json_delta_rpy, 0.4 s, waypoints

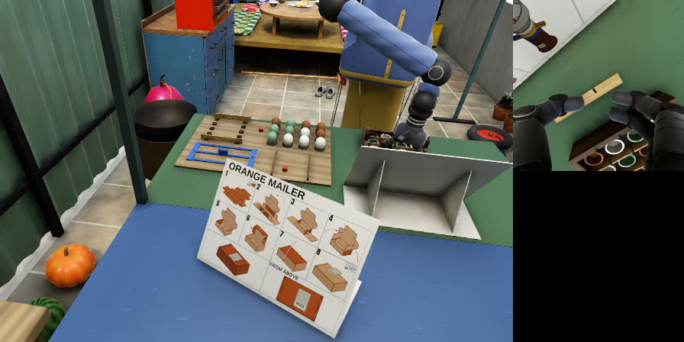R 759 207 873, -3 -6 -100, -43 -90 6, 39, tips 0 -34 160, 15 28 160, -15 28 160. Base. Camera 1977 146 1604, -75 -32 -59, -42 91 3

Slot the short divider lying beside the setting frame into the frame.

{"arm": {"position": {"x": -3.5, "y": 9.4, "z": -1.8}, "rotation": {"roll": 1.7, "pitch": -0.9, "yaw": -26.4}, "grip": 0.24, "thumb": {"thumb_x": 0.0, "thumb_y": 3.0, "thumb_z": -2.0}, "index": {"index_x": 0.0, "index_y": 0.3, "index_z": 0.2}, "middle": {"middle_x": 0.0, "middle_y": 0.4, "middle_z": 0.2}}}
